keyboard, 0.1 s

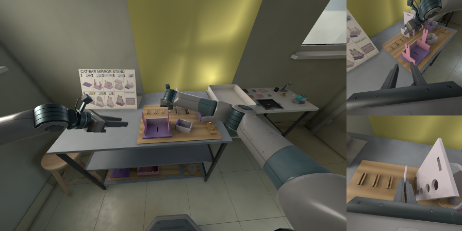R -25 532 684, -5 75 65, 100 0 7, 4. L -259 419 411, 42 68 60, 82 -1 -57, 40. Base. Head -3 42. Camera 590, 0 67 74, 100 0 0

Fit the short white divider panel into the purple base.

R> a3 r19 s8 x4
